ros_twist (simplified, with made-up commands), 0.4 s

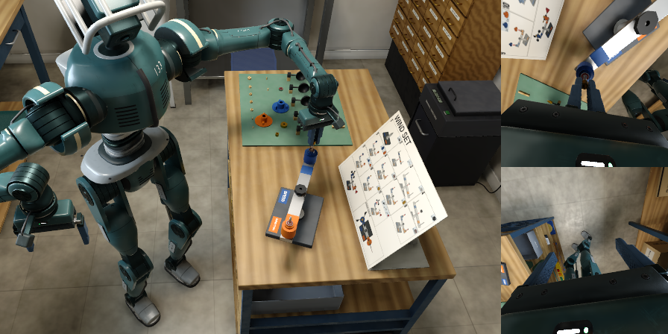R 258 -387 300, 0 -1 -100, -62 -78 1, 110. L 457 366 217, 1 0 -100, -49 -87 -1, 11. Base. Camera 931 -548 1182, -42 53 -74, 76 65 4

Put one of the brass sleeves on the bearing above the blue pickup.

right_twist: {linear: {x: 0.000, y: 0.000, z: 0.000}, angular: {x: 0.00, y: 0.00, z: 0.00}}
right_gripper: {position: 0.110}
left_twist: {linear: {x: 0.000, y: 0.000, z: -0.013}, angular: {x: 0.00, y: 0.00, z: 0.00}}
left_gripper: {position: 0.000}
cmd_vel: {linear: {x: 0.000, y: 0.000}, angular: {z: 0.000}}
